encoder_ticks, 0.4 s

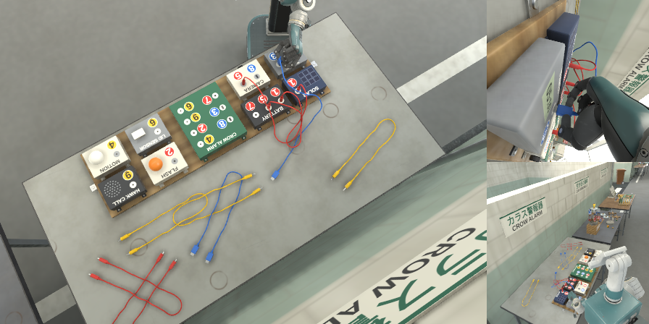R joints 42 25 -99 89 -28 -88 46, 522 -99 60, 48 -75 -46, 86 51 8, 5, tips 18 32 107, 21 60 108, 6 45 63, -10 43 56, -22 42 50. Torso joints 871. Base. Camera 1182 -240 1187, -24 0 -97, 1 100 0
2527,2329,927,3062,1734,1044,2574,5,18,32,107,21,60,108,6,45,63,-10,43,56,-22,42,50,871,0,0,2048

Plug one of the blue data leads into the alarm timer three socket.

2527,2328,927,3060,1734,1046,2576,0,22,57,91,24,37,91,6,45,63,-11,43,56,-22,42,50,871,0,0,2048
